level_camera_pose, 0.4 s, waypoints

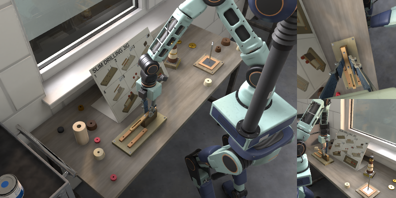R 3 1043 891, 0 100 0, 77 0 -63, 26. Base. Camera 1135, 0 73 68, 100 0 0
R501761473500600500577500437026 B500500500

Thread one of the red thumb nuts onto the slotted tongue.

R498752473500600500583500445027
